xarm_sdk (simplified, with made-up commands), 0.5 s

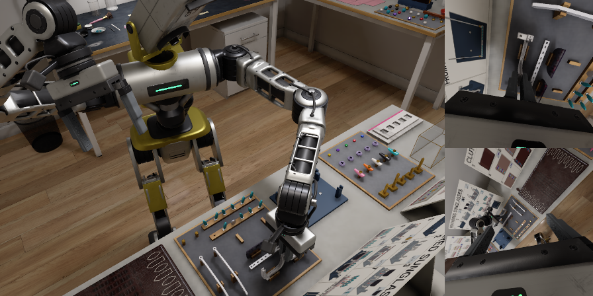R 431 -152 433, 40 19 -90, -36 -87 -34, 110. L 567 156 68, 0 0 -100, -96 -28 0, 7. Base. Camera 935 -95 799, -72 21 -66, 32 94 -5
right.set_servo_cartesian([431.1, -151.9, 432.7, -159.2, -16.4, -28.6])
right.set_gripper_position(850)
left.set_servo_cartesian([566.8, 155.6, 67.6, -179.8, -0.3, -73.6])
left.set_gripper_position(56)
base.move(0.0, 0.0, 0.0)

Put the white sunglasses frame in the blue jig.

right.set_servo_cartesian([430.5, -152.1, 433.2, -159.2, -16.4, -28.6])
left.set_servo_cartesian([553.0, 165.2, 124.6, -179.9, -0.3, -73.5])
left.set_gripper_position(3)
base.move(-0.1, 0.0, 0.0)
